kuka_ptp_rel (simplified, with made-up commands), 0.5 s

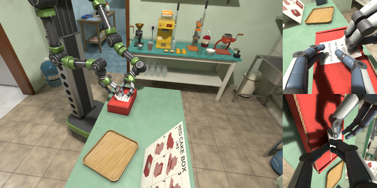R joints -4 -8 109 1 -96 -9, 511 -173 884, 68 16 -71, 69 17 70, 0, tips 0 -6 144, 12 4 146, -12 5 145. L joints -19 29 49 51 -96 -6, 566 -140 881, 19 -80 -57, -97 -8 -22, 25, tips 0 22 145, 12 -21 147, -12 -21 147. Torso joints 705. Base. Camera 1025 -855 1534, -34 72 -61, 89 45 4

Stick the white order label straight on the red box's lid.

R: PTP_REL {A1 0.05, A2 0.22, A3 -0.28, A4 0.02, A5 -0.03, A6 -0.04}
L: PTP_REL {A1 0.02, A2 1.12, A3 -3.40, A4 -0.12, A5 1.36, A6 -1.73}
L: GRIP(26.4)
